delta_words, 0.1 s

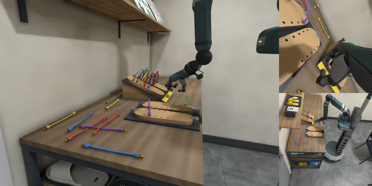R 200 218 900, 3 94 34, -96 -7 26, 17, tips 17 24 106, 17 68 108, 6 43 74. Base. Camera 307, 0 25 97, 100 -1 0

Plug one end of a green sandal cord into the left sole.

R right 33 down 7 away 50 tipaway 2 cw 6 tipright 2 close 2t500503500i500499500 B500500500
